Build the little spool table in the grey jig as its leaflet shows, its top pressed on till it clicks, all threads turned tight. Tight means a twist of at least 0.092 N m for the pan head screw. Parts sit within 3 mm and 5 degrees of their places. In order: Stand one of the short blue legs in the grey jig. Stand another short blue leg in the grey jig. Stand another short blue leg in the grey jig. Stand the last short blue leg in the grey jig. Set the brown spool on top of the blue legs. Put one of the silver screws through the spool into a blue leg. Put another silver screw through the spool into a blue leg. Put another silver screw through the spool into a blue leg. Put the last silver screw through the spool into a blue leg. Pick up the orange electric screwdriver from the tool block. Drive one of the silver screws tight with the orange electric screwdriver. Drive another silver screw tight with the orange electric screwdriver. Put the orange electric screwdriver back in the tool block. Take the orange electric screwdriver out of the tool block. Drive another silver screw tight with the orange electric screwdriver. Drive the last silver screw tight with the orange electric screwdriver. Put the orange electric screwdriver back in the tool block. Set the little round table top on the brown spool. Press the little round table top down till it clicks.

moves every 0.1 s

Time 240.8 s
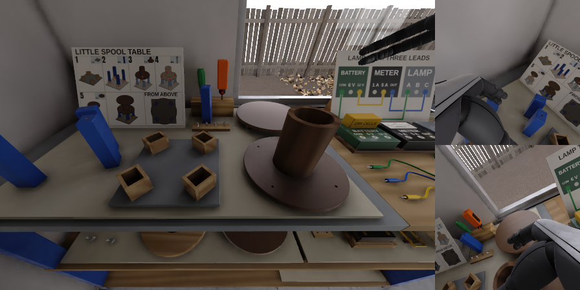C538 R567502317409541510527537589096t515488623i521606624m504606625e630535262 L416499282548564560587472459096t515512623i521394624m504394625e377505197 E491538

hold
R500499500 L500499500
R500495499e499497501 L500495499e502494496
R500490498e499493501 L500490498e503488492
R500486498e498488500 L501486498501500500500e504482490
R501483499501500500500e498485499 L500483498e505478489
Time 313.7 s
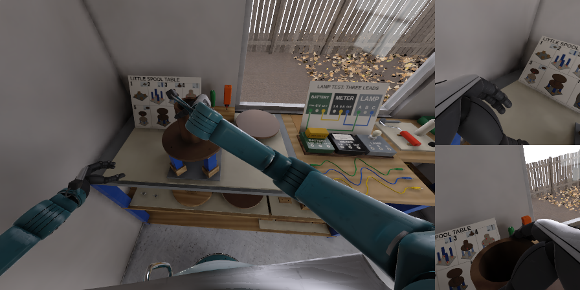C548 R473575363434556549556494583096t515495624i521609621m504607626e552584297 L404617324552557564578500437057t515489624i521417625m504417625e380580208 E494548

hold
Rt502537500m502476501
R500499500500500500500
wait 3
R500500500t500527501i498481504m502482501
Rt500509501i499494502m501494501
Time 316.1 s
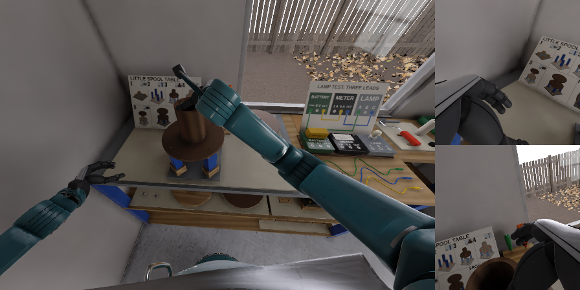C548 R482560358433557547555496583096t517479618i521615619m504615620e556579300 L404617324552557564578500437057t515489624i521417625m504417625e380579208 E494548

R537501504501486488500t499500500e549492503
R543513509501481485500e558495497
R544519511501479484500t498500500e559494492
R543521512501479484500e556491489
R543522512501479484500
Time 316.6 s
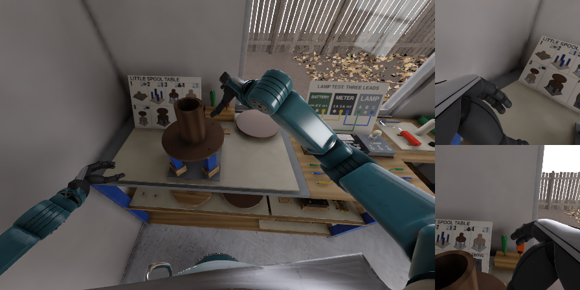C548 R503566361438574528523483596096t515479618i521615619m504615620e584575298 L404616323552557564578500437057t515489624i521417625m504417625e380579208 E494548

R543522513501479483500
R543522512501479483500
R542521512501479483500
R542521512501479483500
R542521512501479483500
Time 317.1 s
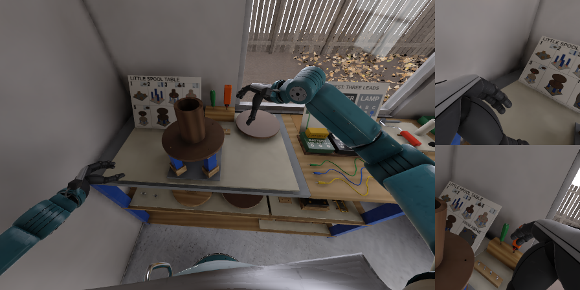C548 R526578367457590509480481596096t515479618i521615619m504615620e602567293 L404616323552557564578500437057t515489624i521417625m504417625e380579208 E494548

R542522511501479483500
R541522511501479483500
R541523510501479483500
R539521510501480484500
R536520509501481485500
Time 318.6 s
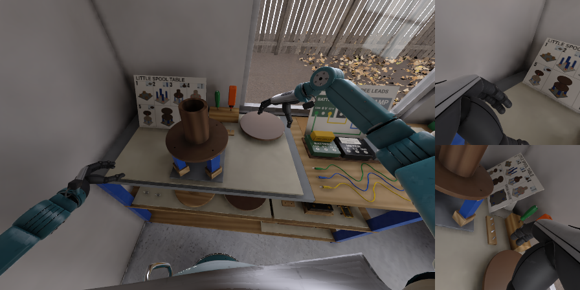C548 R560596375499600499427500569096t515479618i521615619m504615620e604560296 L404616324551557564578500437057t515489624i521417625m504417625e379579209 E494548

B528495557
B531494565
B533494568
B532494567
B530494563
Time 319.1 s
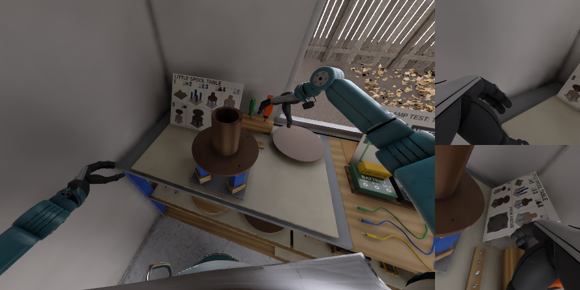C548 R560596375499600498427500569096t515479618i521615619m504615620e604560295 L404616323552557564578500437057t515489624i521417625m504417625e379579208 E494548

B526495554
B520497542
R500500499500500500500 B513498528
R500499499 B505499512
hold
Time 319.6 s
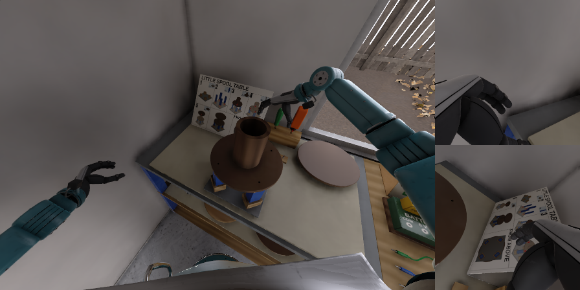C548 R560596375499600498427501568096t515479618i521615619m504615620e604560295 L404617323552557563578500437057t515489624i521417625m504417625e380579208 E494548

hold
hold
hold
hold
hold
hold
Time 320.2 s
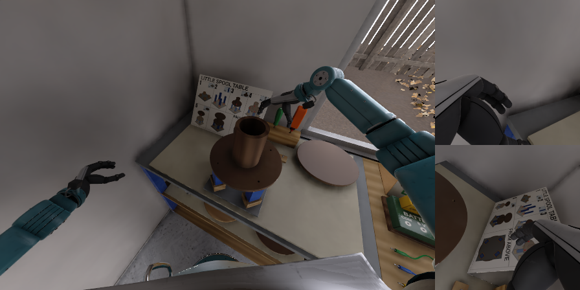C548 R560596375499600498427500568096t515479618i521615619m504615620e603560295 L404616324552557564578500437057t515489624i521417625m504417625e380579208 E494548

Rt500501501i501499501
Rt500503503i501496503m501498502
Rt500506504i502493504m501495503
Rt500508504i502492504m502492504
Ri502494503
hold
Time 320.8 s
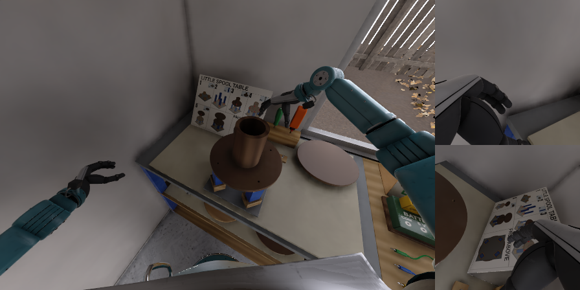C548 R560596375499600498427500568096t515486622i523607623m506608624e604560295 L404616323552557564578500437057t515489624i521417625m504417625e380579208 E494548

Rm500498501
hold
hold
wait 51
R504505493t500510501i500492501m500494500
R508512485t500515501i500487501m500489500
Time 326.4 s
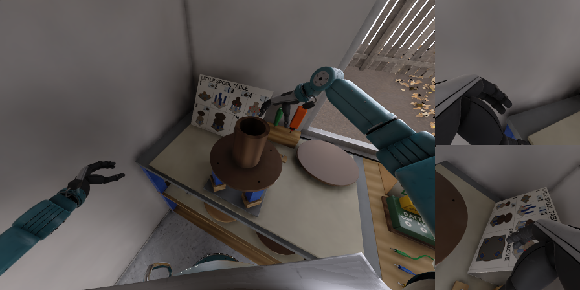C548 R561597374499600498427500568096t515489623i524604625m506605625e605560294 L404616323552557564578500437057t515489624i521417625m504417625e380579208 E494548

R513521477t500516501i500486500m500487500
R515529473t500513500i500488500m500487500
R513539477501500500500t500513500i500488500m500488500
R508545486501500499500t500514500i500487500m500488500
R502542498t500513500i500488500m500488500
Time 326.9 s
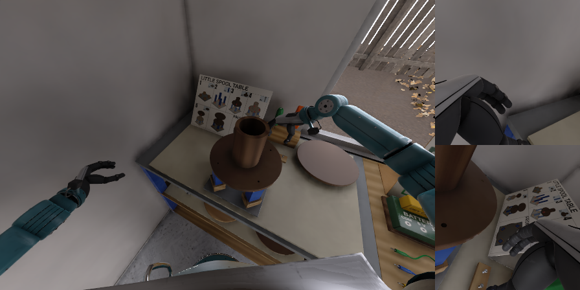C548 R567614363499600500427500569057t515512624i524582625m506585625e613567283 L404616324552557564578500437057t515489624i521417625m504417625e380579208 E494548

R496535508t500511500i500488500m500488500
R493527514t500509500i500488500m500488500
R492521517t500509500i500488500m500488500
R492516519t500509500i500495500m500488500
R491515518501500499500t500503500i500495500m500495500
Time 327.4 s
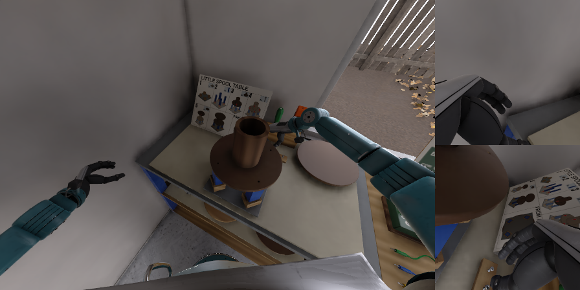C548 R564628370500600499427500569024t515527624i524565625m506567625e604573288 L404616323551558564578500437057t515489624i521417625m504417625e380579208 E494548

R492518515t500503500i500497500m500495500
R494521512i500498500m500499500
R497521507t501512497i499495498m500494498
R499519503t500501500i500499500m501500500
R500512501t501508498i499495499m500496499
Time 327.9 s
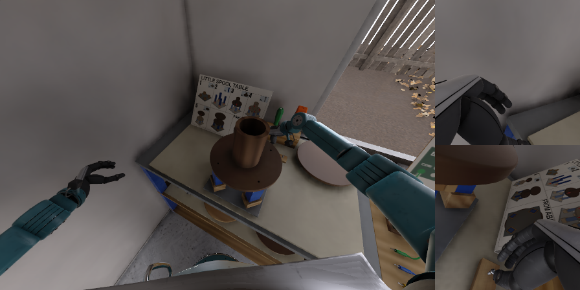C548 R561638375500600500427501568011t516535623i523561624m506561624e595576292 L404616323551557564578500437057t515489624i521417625m504417625e380579208 E494548

Rt500496501i500502501m500502501
hold
hold
R499505499
R499511499
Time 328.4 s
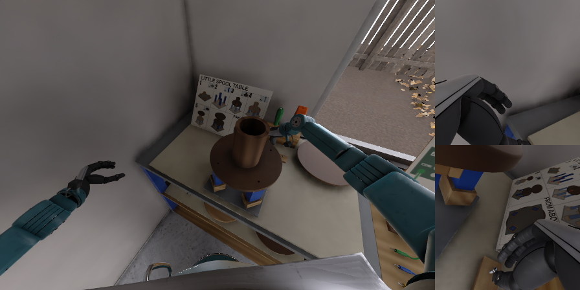C548 R561640375500600500427500569016t515532624i523562625m506562625e594577293 L404616324552557564578500437057t515489624i521417625m504417625e380579208 E494548

R499513499
R500511500t500502500i500497500m500498500
R500507500t500504500i500495500m500495500
hold
Rt500504500i500495500m500495500
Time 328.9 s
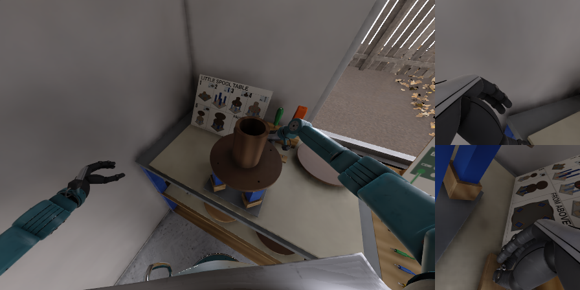C548 R561644375500600500427500569009t516534624i523558625m506559625e592578293 L404616323552557564578500437057t515489624i521417625m504417625e380579208 E494548

Rt500503500i500495500m500495500
Rt499503500i500495500m500495500
Rt499503500i500494500m500495500
Rt499500500i500499500m500500499
R500499500t500500499i500500499m500501499
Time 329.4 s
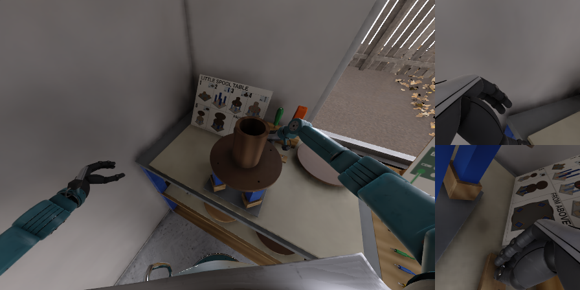C548 R561644375500600500427500569002t515537624i524553626m506554626e592578293 L404616323552557564578500437057t515489624i521417625m504417625e380579208 E494548

R500495500t501500500
R500490500
R500484500
R500478500t500501500m500499500
R499467500500499501500i500499500e514486500
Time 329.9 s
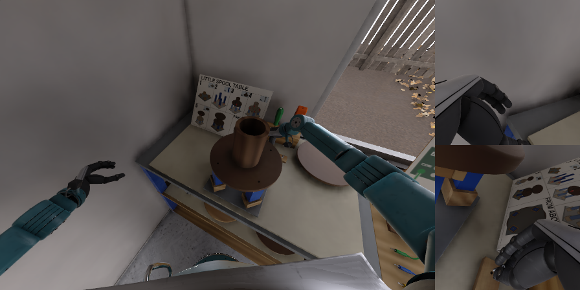C548 R561638375501600500427500569003t516536625i524554625m506555625e595576292 L404616323552557564578500437057t515489624i521417625m504417625e380579208 E494548

R497457500500498501500e515482502
R493452498500495500500
R490450496500493500500m500499500
R486450495499490500500
R483451494499488500500
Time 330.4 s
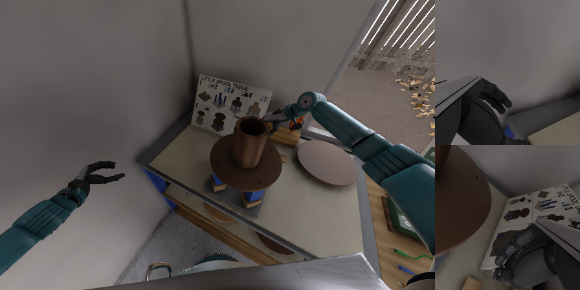C548 R557613374500600500421500561003t516536625i524553625m506554625e601567294 L404616324552557564578500437057t515489624i521417625m504417625e380579208 E494548

R479452493500486500500t500502500
R477455492500483500500i500499500
R472462491499480500500
R469471490499478500500m500499500
R466485489500476501500t500501499
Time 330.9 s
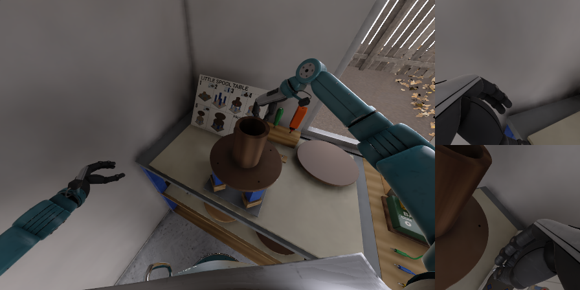C548 R543591369500600500405500532002t516537625i524553626m506554625e595559301 L404616324551557564578500437057t515489624i521417625m504417625e380579208 E494548

R465496488500475501500
R465502488500475500500
R465505488500476500500
R466509488500476500500
R469512489500478500500
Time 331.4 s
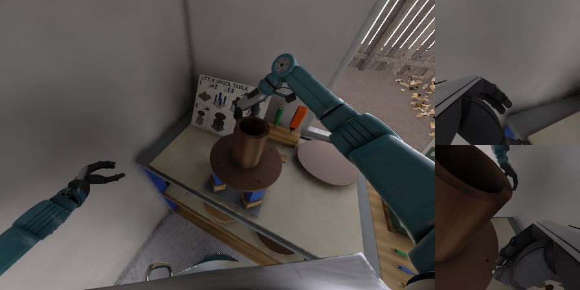C548 R527592363500600500400500491002t516537624i524553626m506554625e580558308 L404616324551557564578500437057t515489624i521417625m504417625e380579208 E494548

R478515493500484500500
R487515496500491500500
R495510498
R499504499
hold
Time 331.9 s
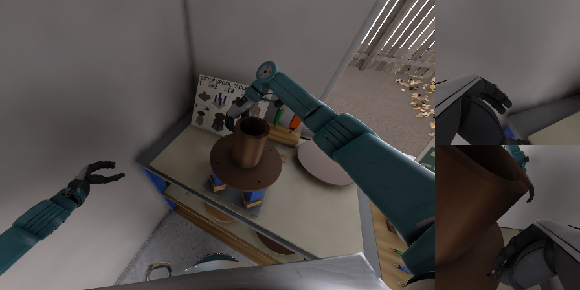C548 R518598360500600500404500471002t516537624i524553626m506554625e572559309 L404616324551557564578500437057t515489624i521417625m504417625e380579208 E494548

hold
hold
R502504500501500501500i499499499e505500499
R503507500e508501497
R502506500501500501500e505503498
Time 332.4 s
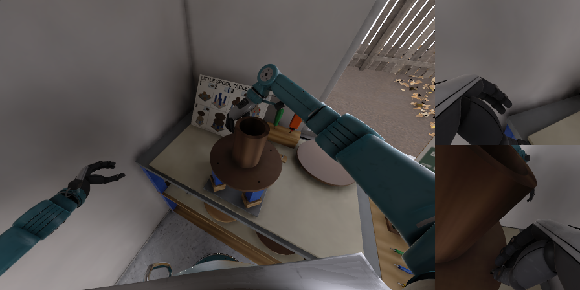C548 R519600360499600501404499471002t516536624i524553625m506554625e574559308 L404617324552557564578500437057t515489624i521417625m504417625e380579208 E494548

R500504500i500499500
R499502501
R498502501
R499504500
R500505500
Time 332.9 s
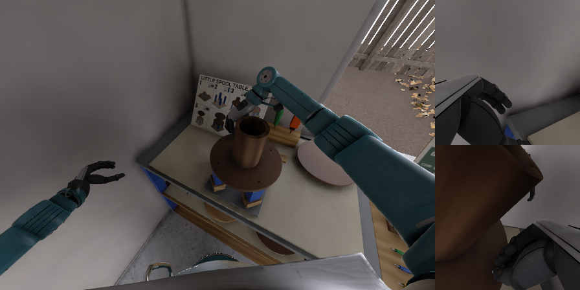C548 R519602360499600502404499471002t516536624i524553625m506554625e574560308 L404616323552557564578500437057t515489624i521417625m504417625e380579208 E494548

R500504500
hold
hold
hold
R500503500
R500506500
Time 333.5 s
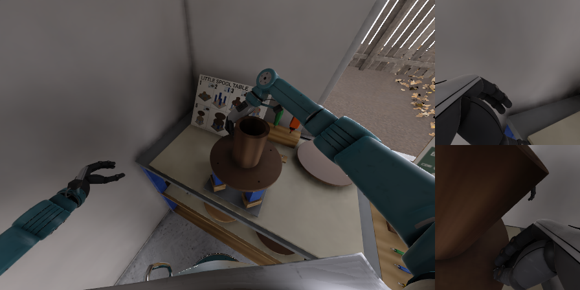C548 R519603360499600502404499471002t516536624i524553625m506554625e574561308 L404616323552557564578500437057t515489624i521417625m504417625e380579208 E494548

R500505500t500501500
Rt500499500i500501500m500501500
Rt500498500i500502500m500502500
Rt500498500i500503500m500503500
Rt500497500i500503500m500503500
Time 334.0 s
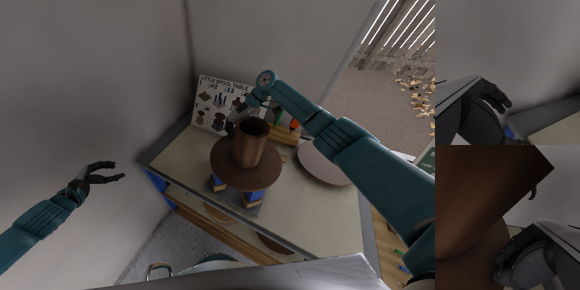C548 R519604360499600502404499471006t515535624i524555625m506556625e573561308 L404616323552557564578500437057t515489624i521417625m504417625e380579208 E494548

Rt500495500i500508500m500507500
Rt500497500
hold
hold
R500499500
R500490500
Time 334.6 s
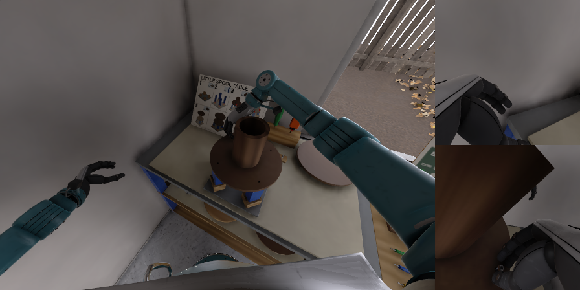C548 R519604360499600502404499471016t515531624i524562625m506563625e573561308 L404616323552557564578500437057t515489624i521417625m504417625e380579208 E494548

R502480500500501500500
R509475502500505500500
R519476504500511500500
R531481506500518500500
R540487508499524500500
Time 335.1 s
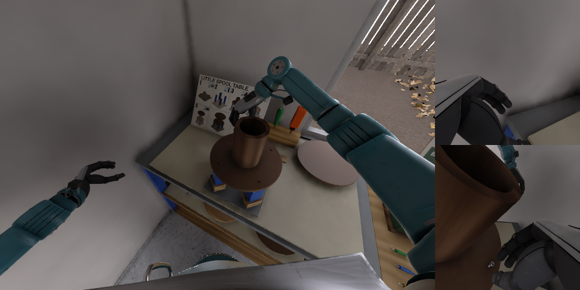C548 R526593362499600502401499486017t515531624i524562625m506563625e582558307 L404616323552557564578500437057t515489624i521417625m504417625e380579208 E494548

R544492509499527500500
R544495510499527500500
R544502509499527500500
R544509509500526500500e532502480
R543521509500525500500
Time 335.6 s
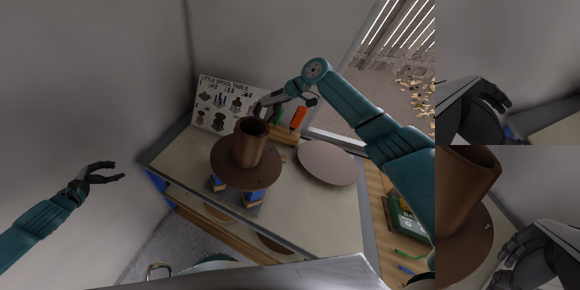C548 R550592367500600501406499535017t515531624i524562625m506563625e600560298 L404616323552557564578500437057t515489624i521417625m504417625e380579208 E494548

R540533509500524500500
R534542507500521500500
R529548506500517500500
R521552504500513500500
R514555503500509499500
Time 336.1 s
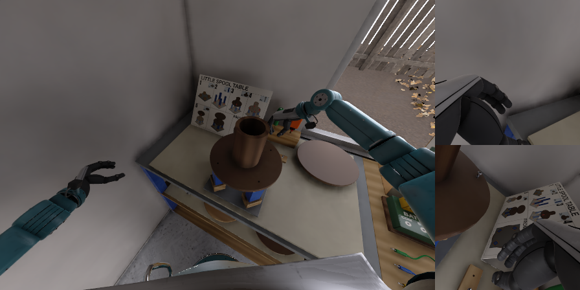C548 R567614371499600500424499565017t515531624i524562625m506563625e607567289 L404616323552557564578500437057t515489624i521417625m504417625e380579208 E494548

R507555502
R503551501500502500500
R501540500500501500500
R500528499
R500514500
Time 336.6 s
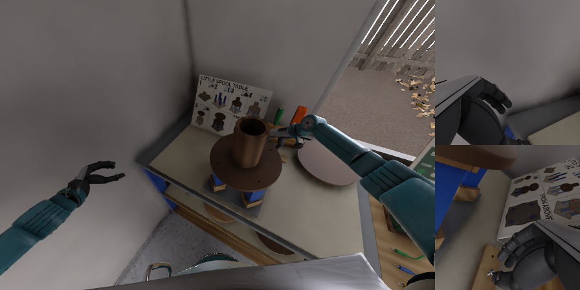C548 R569638371500600500427500569017t515531624i524562625m506563625e601576288 L404616323551557564578500437057t515489624i521417625m504417625e380579208 E494548

R500505500
hold
hold
hold
R500505500
R500511500
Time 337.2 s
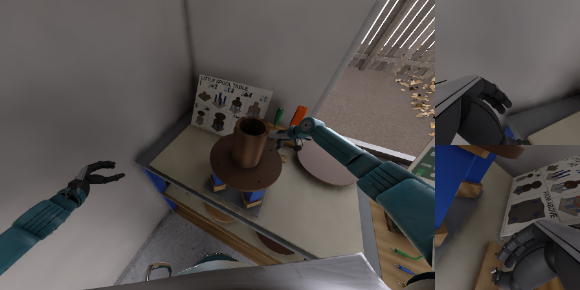C548 R569640371500600500427500569017t515531624i524562625m506563625e600577288 L404616324552557564578500437057t515489624i521417625m504417625e380579208 E494548

R499513500
R499511500
R500507500
hold
hold
Rt500503500i500497500m500497500
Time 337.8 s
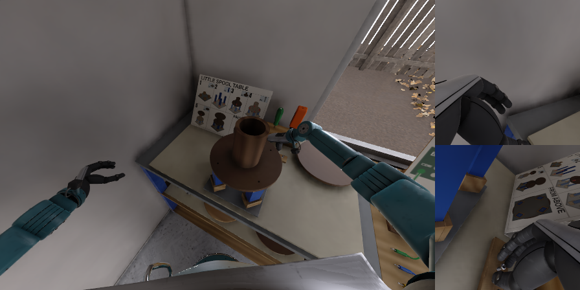C548 R569644371500600500427500569016t515531624i524562625m506563625e598578288 L404616323552557564578500437057t515489624i521417625m504417625e380579208 E494548

Rt500505500i500495500m500495500
Ri500495500m500495500
Rt500505500i500495500m500495500
Rt500504500i500495500m500495500
Rt500504500i500495500m500495500
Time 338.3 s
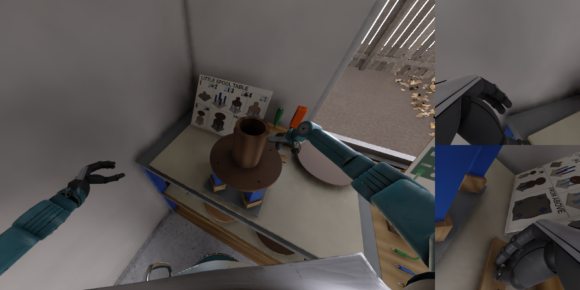C548 R569644371500600500427500569003t516537625i524555626m506555626e598578288 L404616323552557564578500437057t515489624i521417625m504417625e380579208 E494548

Rt500504500i500494500m500494500
Rt500501499i499500499m500500499
R500499500
R500495500i499501499
R500489500e507493500
